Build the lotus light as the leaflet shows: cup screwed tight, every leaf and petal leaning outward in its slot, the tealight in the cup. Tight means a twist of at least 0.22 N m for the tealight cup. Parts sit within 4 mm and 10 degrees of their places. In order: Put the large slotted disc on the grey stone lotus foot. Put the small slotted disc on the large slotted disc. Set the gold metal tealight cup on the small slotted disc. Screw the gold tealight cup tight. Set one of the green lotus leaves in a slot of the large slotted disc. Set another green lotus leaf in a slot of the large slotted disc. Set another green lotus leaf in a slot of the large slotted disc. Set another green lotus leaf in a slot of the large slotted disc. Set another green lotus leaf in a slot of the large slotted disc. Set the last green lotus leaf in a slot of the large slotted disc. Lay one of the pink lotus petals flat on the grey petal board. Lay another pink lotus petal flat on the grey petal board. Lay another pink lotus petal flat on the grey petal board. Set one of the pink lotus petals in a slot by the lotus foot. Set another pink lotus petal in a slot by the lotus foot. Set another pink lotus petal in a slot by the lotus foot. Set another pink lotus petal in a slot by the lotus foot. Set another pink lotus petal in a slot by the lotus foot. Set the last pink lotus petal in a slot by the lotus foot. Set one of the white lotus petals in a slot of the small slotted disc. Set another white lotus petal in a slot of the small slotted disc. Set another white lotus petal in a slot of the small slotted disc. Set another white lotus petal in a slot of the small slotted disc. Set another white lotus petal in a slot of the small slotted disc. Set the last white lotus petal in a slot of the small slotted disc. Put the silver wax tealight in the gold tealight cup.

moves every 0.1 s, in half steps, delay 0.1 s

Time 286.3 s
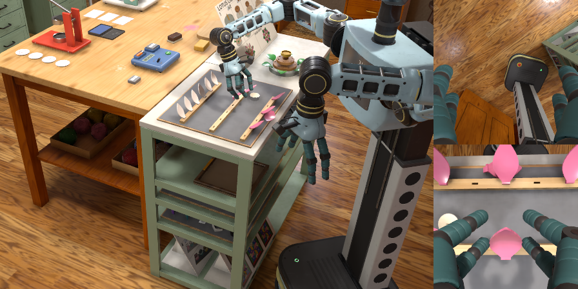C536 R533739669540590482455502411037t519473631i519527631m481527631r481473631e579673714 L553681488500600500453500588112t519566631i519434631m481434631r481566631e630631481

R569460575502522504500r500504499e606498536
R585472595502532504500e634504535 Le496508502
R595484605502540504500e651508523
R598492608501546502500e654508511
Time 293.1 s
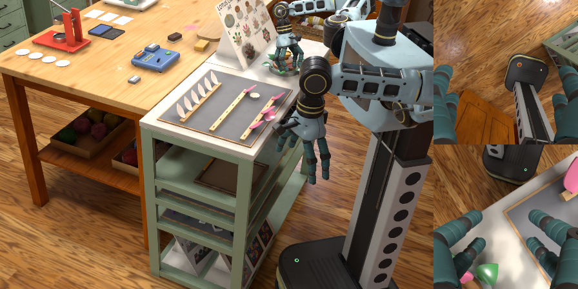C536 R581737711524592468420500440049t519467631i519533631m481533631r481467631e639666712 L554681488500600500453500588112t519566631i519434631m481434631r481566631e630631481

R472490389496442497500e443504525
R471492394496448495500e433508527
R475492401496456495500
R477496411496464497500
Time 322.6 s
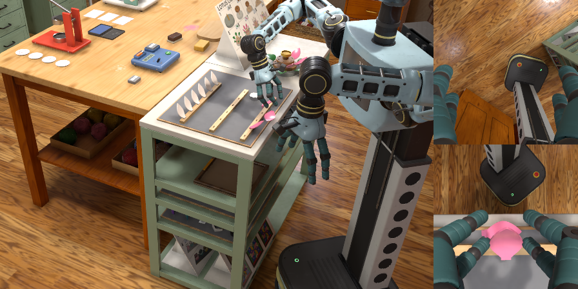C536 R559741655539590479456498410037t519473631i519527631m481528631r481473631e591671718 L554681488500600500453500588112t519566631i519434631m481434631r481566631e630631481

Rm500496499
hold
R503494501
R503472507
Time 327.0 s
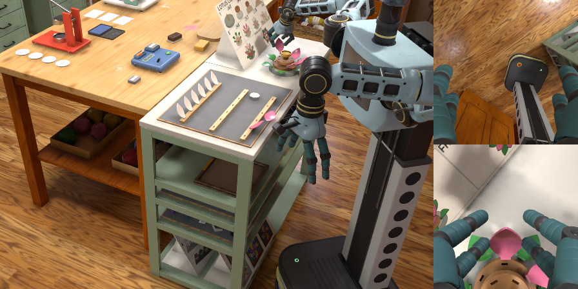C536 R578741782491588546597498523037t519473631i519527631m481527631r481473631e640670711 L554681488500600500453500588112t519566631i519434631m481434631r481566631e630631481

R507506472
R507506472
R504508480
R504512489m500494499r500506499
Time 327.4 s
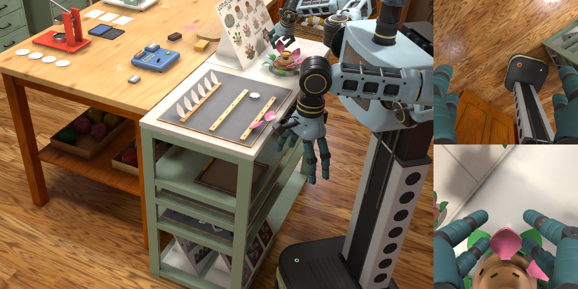C536 R579742778491588546597498523037t519473631i519527631m481527631r481473631e642669710 L554681488500600500453500588112t519566631i519434631m481434631r481566631e630631481

R502512495
R502512499
R502512499
R502510499e500508500
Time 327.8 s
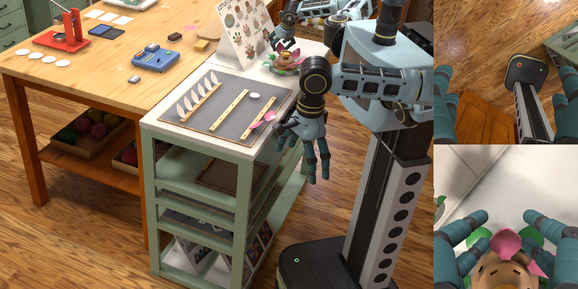C536 R579744778491588546597498523037t519473631i519527631m481527631r481473631e642669710 L554681488500600500453500588112t519566631i519434631m481434631r481566631e630631481

R501508497m500494498e502508499
Rr500506498e502506499
hold
hold
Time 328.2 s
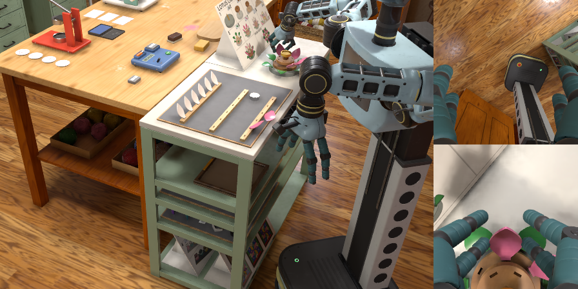C536 R579745777491588546597498523037t519473631i519527631m481527631r481473631e642670710 L554681488500600500453500588112t519566631i519434631m481434631r481566631e630631481

hold
hold
R502502499m500495499
R502506499r500506499
R502508499
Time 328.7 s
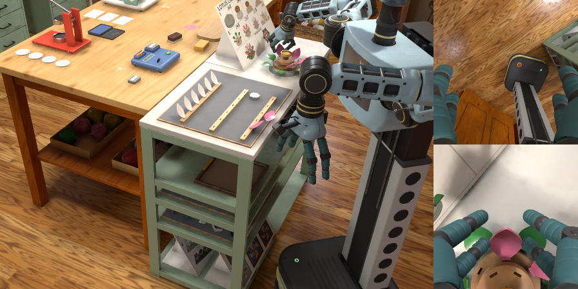C536 R579746777491588546597498523037t519473631i519527631m481527631r481473631e642670710 L554681488500600500453500588112t519566631i519434631m481434631r481566631e630631481

R502508499
hold
Rt500495500i500505500m500499500r500501500
Rm500501500
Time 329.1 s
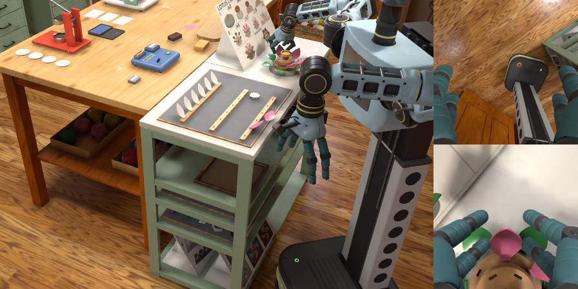C536 R579747777491588546597498523037t519473631i519527631m481527631r481473631e642671710 L554681488500600500453500588112t519566631i519434631m481434631r481566631e630631481

Rt500496500i500504500r500500499
R500500500m500501500r500499500
Rm500501500
Rm500501500r500498500
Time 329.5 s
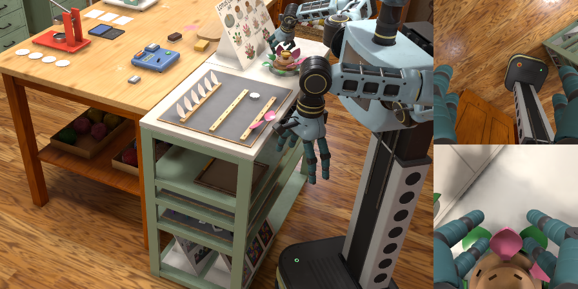C536 R579747777491588546597498523045t519469631i519531631m481529631r481472631e642671710 L554681488500600500453500588112t519566631i519434631m481434631r481566631e630631481

Rm500502500r500498500
Rm500502500r500497500
hold
hold
R502476499
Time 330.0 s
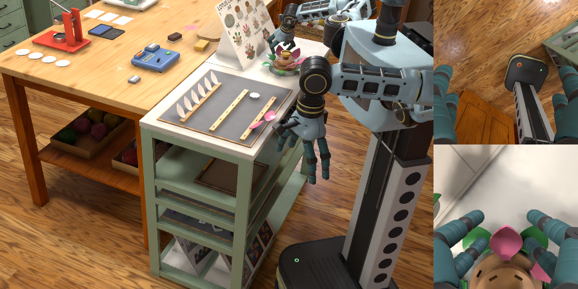C536 R579747777491588546597498523045t519469631i519531631m481530631r481469631e642671710 L554681488500600500453500588112t519566631i519434631m481434631r481566631e630631481

R502454499
R502434499e512482492
R504432498t500498500i500502500m500503500r500498500e510482493
R502438499e510486493
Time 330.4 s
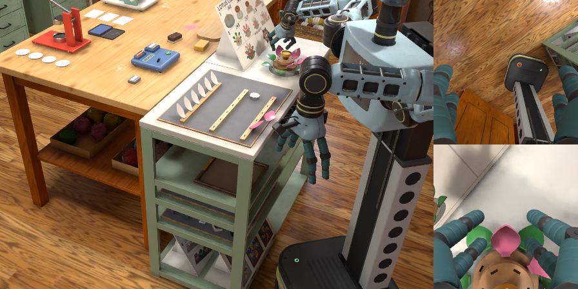C536 R579740777491588546597498523045t519469631i519531631m481531631r481469631e643668709 L554681488500600500453500588112t519566631i519434631m481434631r481566631e630631481

R502450499i500502500
R502468499
hold
hold
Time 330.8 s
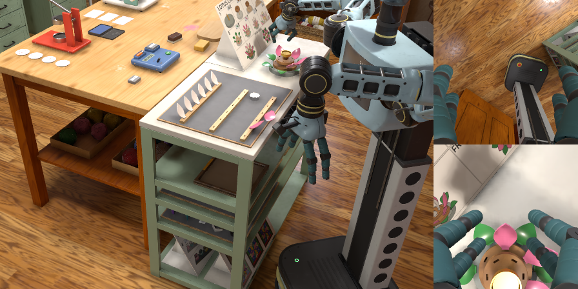C536 R579733777491588546597498523049t519467631i519533631m481533631r481467631e644666708 L554681488500600500453500588112t519566631i519434631m481434631r481566631e630631481

hold
hold
B503503500
B511512500
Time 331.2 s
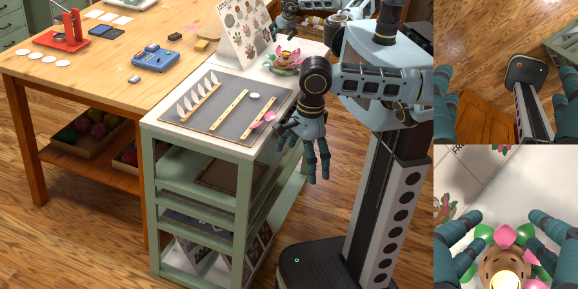C536 R579733777491588546597498523049t519467631i519533631m481533631r481467631e644666708 L554681488500600500453500588112t519566631i519434631m481434631r481566631e629631481

B522524500
B531534499
B536539499
B536539499
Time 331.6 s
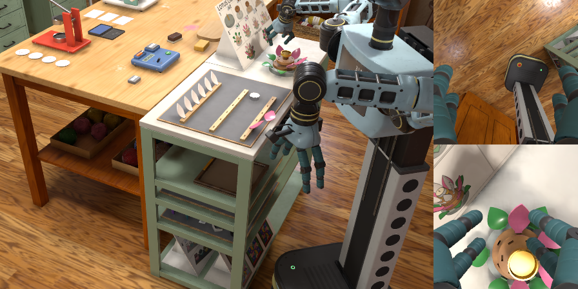C536 R572732762491588546597498522049t519467631i519533631m481533631r481467631e637666693 L545681473500600500453500589112t519566631i519434631m481434631r481566631e621631466

B530534500
B521523500
R508506512498500501500 B509510500
R508506512
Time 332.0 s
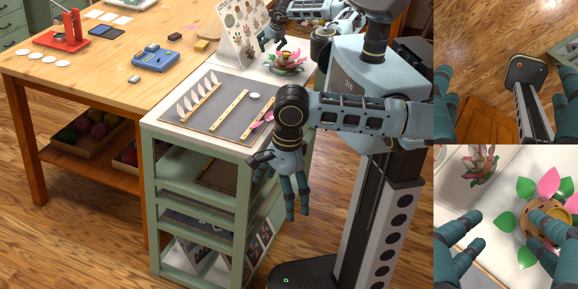C536 R564731749492588547597497522049t519467631i519533631m481533631r481467631e630666681 L538682459500600501454499589112t519566631i519434631m481434631r481566631e615631454

hold
hold
hold
hold
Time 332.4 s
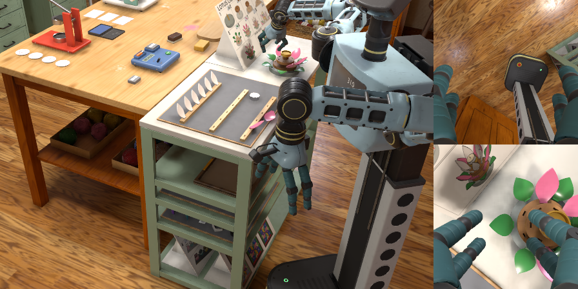C536 R565733751491589546597498523049t519467631i519533631m481533631r481467631e630666682 L539681462500600500454500589112t519566631i519434631m481434631r481566631e615631454

hold
hold
hold
hold
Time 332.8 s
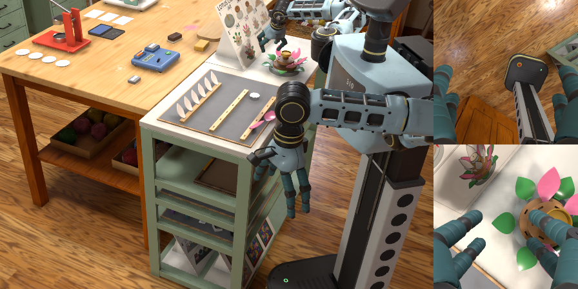C536 R565732750491588546597498523049t519467631i519533631m481533631r481467631e630666681 L539681461500600500454500589112t519566631i519434631m481434631r481566631e615631454

hold
hold
R497498475496506502500
R494500450495514503500
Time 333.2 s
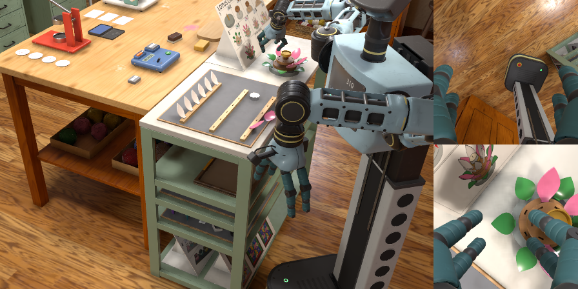C536 R565732750492589546598498522049t519467631i519533631m481533631r481467631e630666681 L539681461500600500454500589112t519566631i519434631m481434631r481566631e615631454

R491500420490526507500
R488500401486536509500e512500492
R486500387483546510500e508502494
R484500379480554509500e504506498
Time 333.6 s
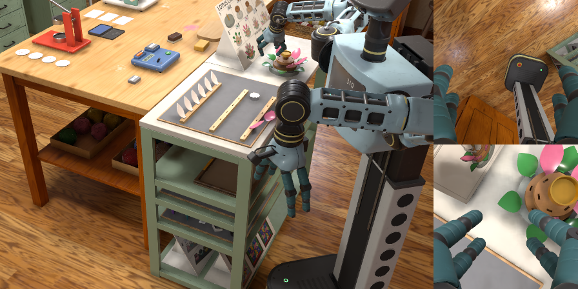C536 R563732736495591541600503505049t519467631i519533631m481533631r481467631e632665680 L539681461500600500454500589112t519566631i519434631m481434631r481566631e615631454

R484502379479560508500e495508504
R482502380479564508500
R482502384478568506500
R484502388480570505500
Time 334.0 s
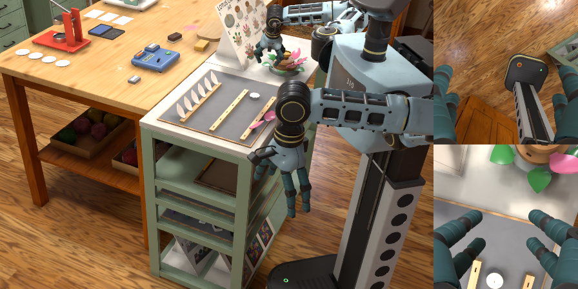C536 R560733717503595532595507471049t519467631i519533631m481533631r481467631e631666681 L539681461500600500454500589112t519566631i519434631m481434631r481566631e615631454

R485500390481572502500
R485500390483572501500e466516521
R484500392484574499500e460518523
R484502392486574498500e454522524
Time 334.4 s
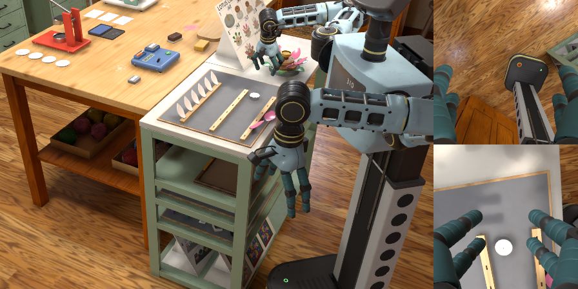C536 R557733699511597520576505435049t519467631i519533631m481533631r481467631e626668684 L539681461500600500454500589112t519566631i519434631m481434631r481566631e615631454

R485502394488574494500e452520525
R486502392489574492500
R487502393490574489500
R486500392492574488500
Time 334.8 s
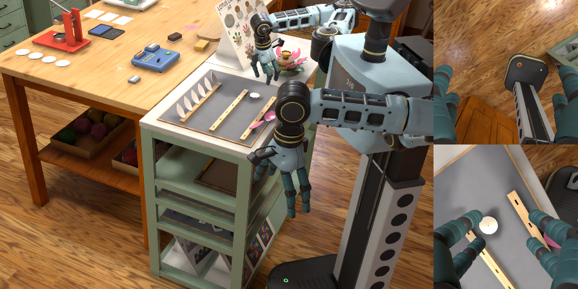C536 R554733681520598508544499410049t519467631i519533631m481533631r481467631e618671688 L539681461500600500454500589112t519566631i519434631m481434631r481566631e615631454

R485500390493574486500
R484502388495572485500e429510523
R485502385496570482500e422512517
R484502383498568481500e418514515
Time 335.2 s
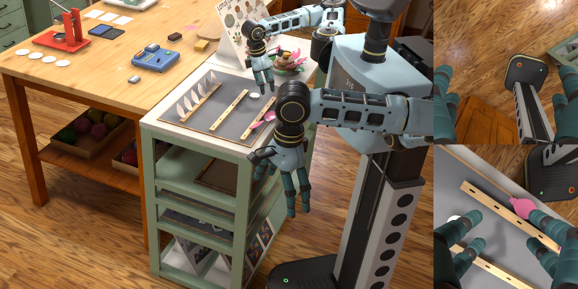C536 R552734663529596496505495400049t519467631i519533631m481533631r481467631e607672691 L539681461500600500454500589112t519566631i519434631m481434631r481566631e615631454

R486502383499564480500
R487502384502558481500
R487500389502550481500
R488502397501542484500
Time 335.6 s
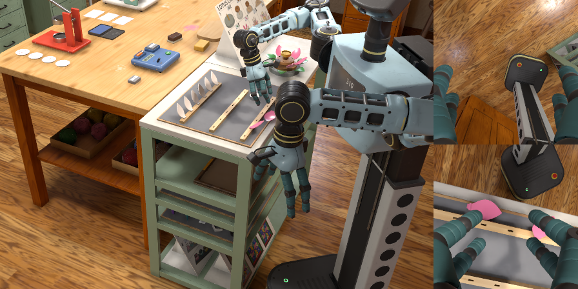C536 R549734645536592487472497404049t519467631i519533631m481533631r481467631e593673693 L538681461500600500454500589112t519566631i519434631m481434631r481566631e615631454

R489506408500534487500
R492512422500526491500
R495522447
R499530470
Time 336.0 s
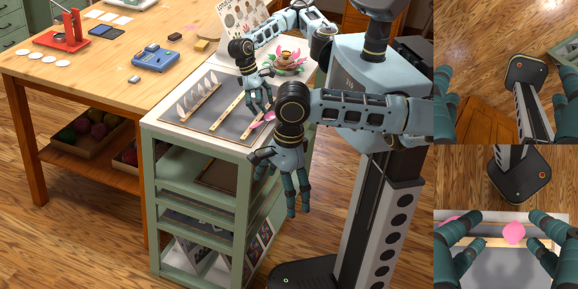C536 R547736632539590482457501410049t519467631i519533631m481533631r481467631e581673692 L538681461500600500454500589112t519566631i519434631m481434631r481566631e615631454

R500526487
R503516496
R502506499
hold
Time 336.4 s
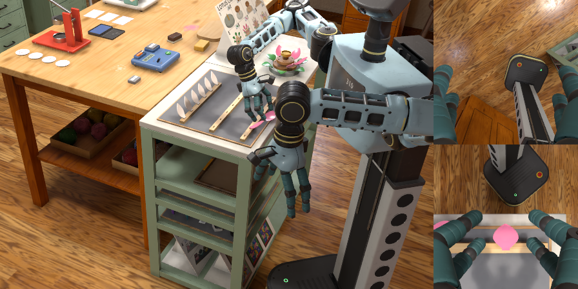C536 R547739630539590481456500410049t519467631i519533631m481533631r481467631e580673692 L539681461500600500454500589112t519566631i519434631m481434631r481566631e615631454

hold
R500518500497502499500
R500534500496502497500
R500546500
R501546502
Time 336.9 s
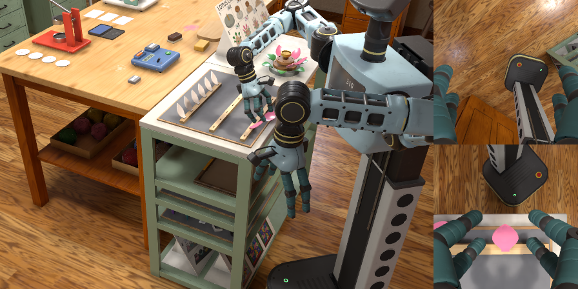C536 R547743630540589480455500411049t519467631i519533631m481533631r481467631e578673692 L539681461500600500454500589112t519566631i519434631m481434631r481566631e615631454

R503540501
R503532501
hold
hold
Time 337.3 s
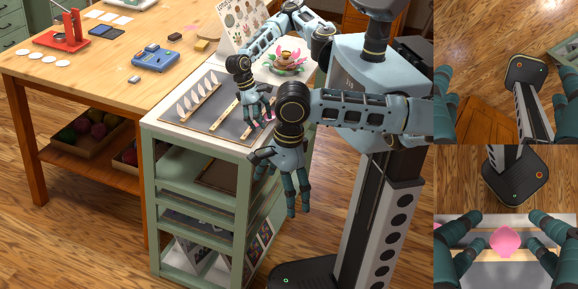C536 R547749630540589479455499411049t519467631i519533631m481533631r481467631e576674691 L538681461500600500454500589112t519566631i519434631m481434631r481566631e615631454

R503502501
Rt500505500i500495500m500495500r500505500
hold
R502500499t500505500i500495500
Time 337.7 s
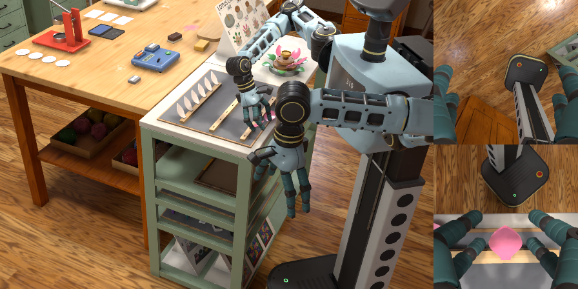C536 R547750630540589479455499411046t519469631i519531631m481532631r481469631e576674691 L539681461500600500454500589112t519566631i519434631m481434631r481566631e615631454

Rt500501500i500498500m500499500r500501500
Rt500505499i500493499m500493499r500507499
Rt500508498i500488497m500488497r500512497
Rt500509498i500486497m500486497r500514497
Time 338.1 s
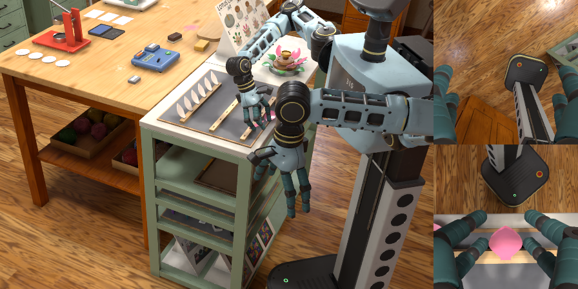C536 R547750630540589479455499411036t519474631i519526631m481527631r481472631e576674691 L539681461500600500454500589112t519566631i519434631m481434631r481566631e615631454

Rt500498501i500503501m500500501r500500501
Rr500500501
Ri500509502
hold
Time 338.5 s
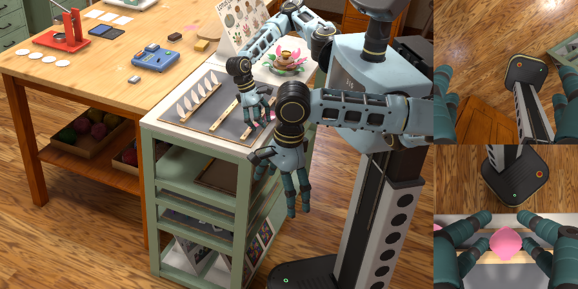C536 R547750630540589479455499411033t519475631i519524631m481528631r481472631e576674691 L539681461500600500454500589112t519566631i519434631m481434631r481566631e615631454

hold
R503494501r500502500
R503488501498498501500
R503482501m500498500
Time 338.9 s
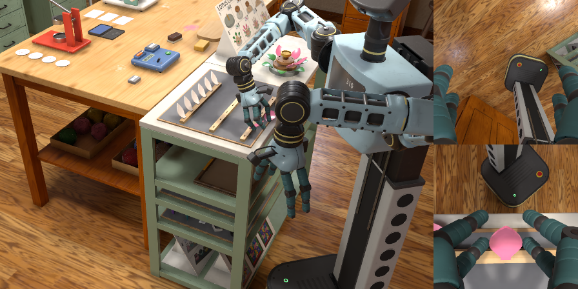C536 R547749630540589479455499411036t519474631i519526631m481528632r481472632e577674691 L538681461500600500454500589112t519566631i519434631m481434631r481566631e615631454

R503476501r500503499
R501470502m500498499
R500466500m500498499
R502466499
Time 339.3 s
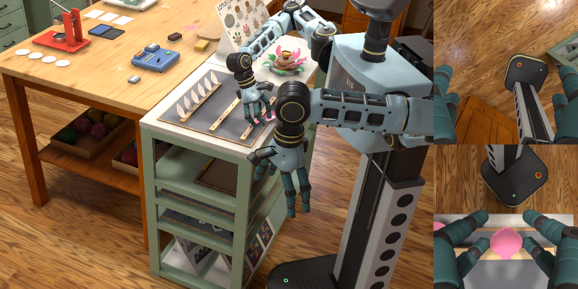C536 R547745630540589479456498410036t519474631i519526631m481528631r481473631e578673692 L539681461500600500454500589112t519566631i519434631m481434631r481566631e615631454

R502470499m500497499
R503480501
hold
hold
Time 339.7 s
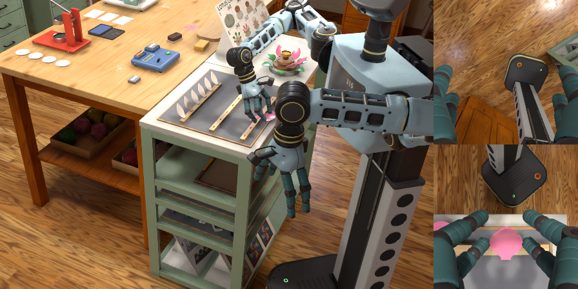C536 R547741630540589479456498410036t519474631i519526631m481528631r481473631e580673692 L539681461500600500454500589112t519566631i519434631m481434631r481566631e615631454

Rm500497500
hold
Rm500496500
R503494510502502499500r500503499
R506484526503506501500e533502504
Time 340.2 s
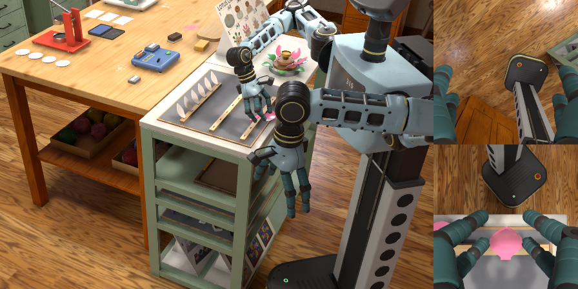C536 R547741630540589479456499410036t519474631i519526631m481527631r481472631e580673692 L539681461500600500454500589112t519566631i519434631m481434631r481566631e615631454

R510480553505514502500e563504506
R516482579509526505500
R521490603512536506500m500496499r500504500
R525494617515546508500
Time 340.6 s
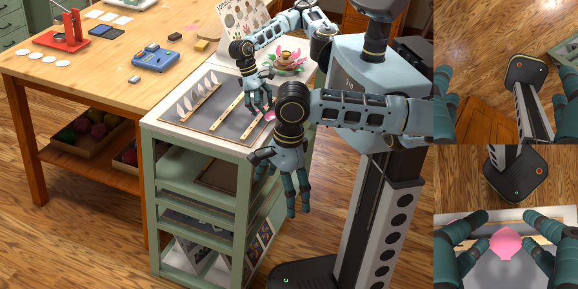C536 R548738641535591478445501416036t519474631i519527631m481527631r481472631e592673693 L539681461500600500454500589112t519566631i519434631m481434631r481566631e615631454

R525496621515554508500e627492488
R525496621516558510500e620494478
R523496618513562509500e609498472
R524498615513564509500r500505499e594496469
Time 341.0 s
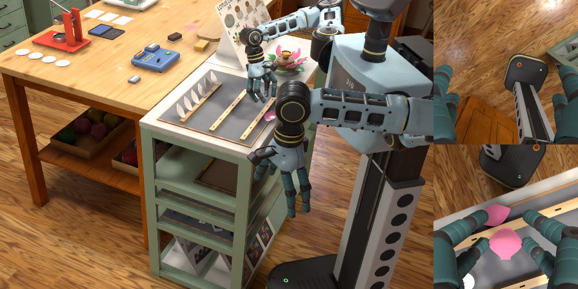C536 R552738660523594475422503437036t519474631i519527631m481527631r481472631e612672690 L539681461500600500454500589112t519566631i519434631m481434631r481566631e615631454

R524498615511568508500e582498467
R523498613509570509500e575498466
R523496613504570509500e563504470
R522496611503570510500e553504472
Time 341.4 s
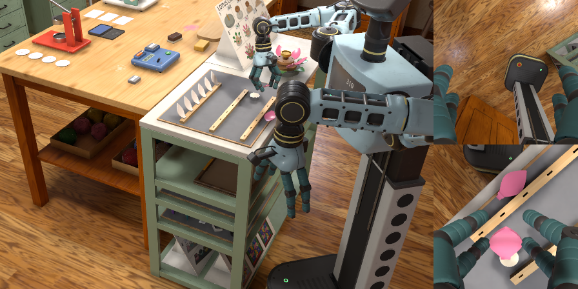C536 R555737678509596473404501471036t519474631i519526631m481527631r481473631e625672685 L539681461500600500454500589112t519566631i519434631m481434631r481566631e615631454

R521496610500570509500r500505499e542506476
R523498609499570507500e529492482
R523498609495570507500m500496499e515474490 Le500496500
R522498611492568506500e503458496
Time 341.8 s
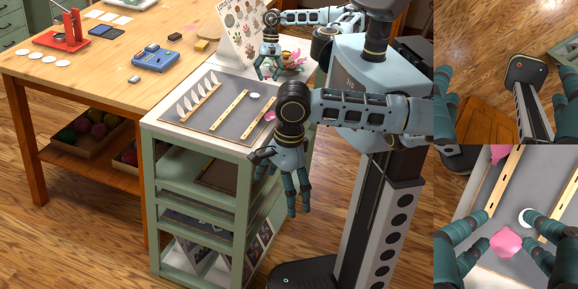C536 R558737696494595471401496509036t519474631i519527631m481527631r481473631e630671681 L539681461500600500454500589112t519566631i519434631m481434631r481566631e615631454

R523498613490566507500r500505499e490448503
R522498616489566505500e476448509
R523496618487562506500e463452515
R521498618487558506500e454464520
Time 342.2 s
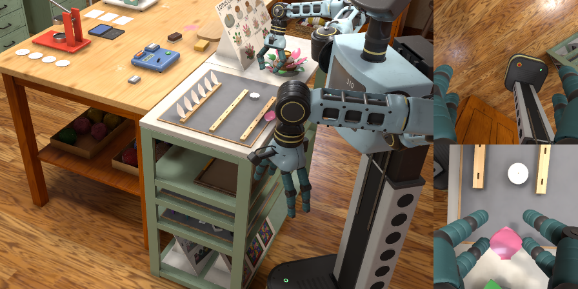C536 R561737714480593469411496545036t519474631i519527631m481527631r481473631e627663683 L539681461500600500454500589112t519566631i519434631m481434631r481566631e615631454

R521498614487552506500e444480527
R519498609488544503500e440494527
R517500596490536503500
R514504584494526501500r500506499
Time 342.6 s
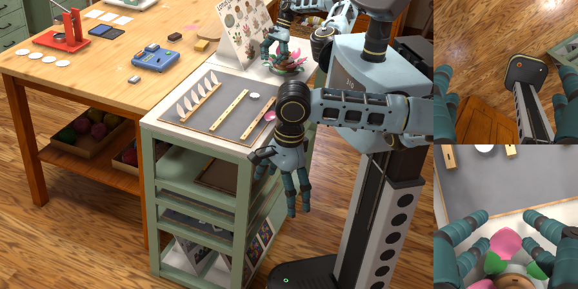C536 R565736732469590468426498567036t519474631i519527631m481527631r481473631e618662687 L539681461500600500454500589112t519566631i519434631m481434631r481566631e615631454

R510516562496518502500
R507528537
R503530516500504500500
Rr500505499
